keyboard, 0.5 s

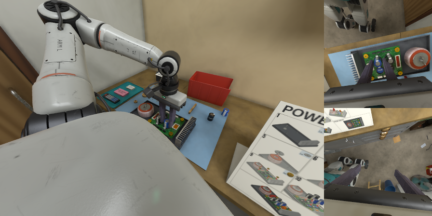R 396 223 -324, 0 100 0, 54 0 -84, 128. L 22 376 324, 0 100 -1, -77 0 64, 35. Base. Head 58 42. Camera 440, 0 67 74, 100 0 0

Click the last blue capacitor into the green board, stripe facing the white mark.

L> d12 r68 w5
